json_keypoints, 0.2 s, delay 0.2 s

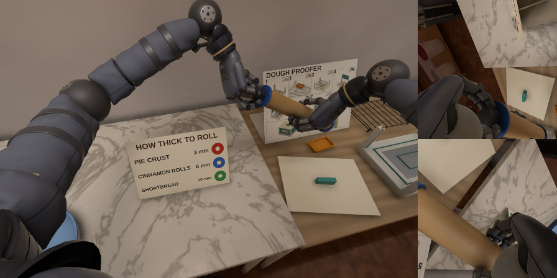R 657 -97 229, 56 67 -49, -69 6 -72, 41, tips 15 18 124, 20 75 125, 4 75 126, -13 75 122, -28 72 109. L 583 42 320, 41 -76 -50, 80 4 60, 25, tips 15 -26 124, 23 -65 125, 6 -67 125, -10 -43 56, -22 -42 51. Base. Camera 124 24 660, 61 20 -77, 31 -95 0
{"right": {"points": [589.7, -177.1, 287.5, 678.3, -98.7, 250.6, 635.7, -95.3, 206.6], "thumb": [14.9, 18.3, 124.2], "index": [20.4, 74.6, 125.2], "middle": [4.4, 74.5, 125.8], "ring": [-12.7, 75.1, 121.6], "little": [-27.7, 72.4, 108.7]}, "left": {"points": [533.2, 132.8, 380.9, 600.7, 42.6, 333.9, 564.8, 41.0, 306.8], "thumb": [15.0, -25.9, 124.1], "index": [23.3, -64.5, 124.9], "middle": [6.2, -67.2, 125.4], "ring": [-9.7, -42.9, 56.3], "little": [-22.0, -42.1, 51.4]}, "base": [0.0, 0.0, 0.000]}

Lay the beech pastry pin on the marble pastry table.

{"right": {"points": [588.8, -177.2, 288.8, 672.1, -98.3, 246.6, 639.8, -95.9, 213.2], "thumb": [14.1, 60.1, 109.2], "index": [19.7, 52.0, 119.0], "middle": [4.9, 61.3, 122.3], "ring": [-11.9, 68.5, 120.2], "little": [-27.0, 68.8, 109.4]}, "left": {"points": [532.0, 132.1, 382.9, 583.7, 33.4, 335.8, 580.6, 48.9, 309.9], "thumb": [13.5, -31.6, 123.2], "index": [22.8, -62.2, 124.2], "middle": [6.3, -63.2, 124.5], "ring": [-10.7, -42.8, 56.5], "little": [-20.9, -41.1, 51.6]}}
